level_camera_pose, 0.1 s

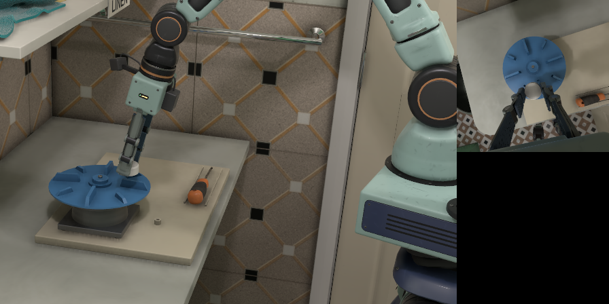R -150 583 1345, -25 97 5, 20 0 98, 39. Base. Camera 752, 3 38 92, 100 -7 0
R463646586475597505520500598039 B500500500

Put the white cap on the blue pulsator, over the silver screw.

R453646591474597506521500598030
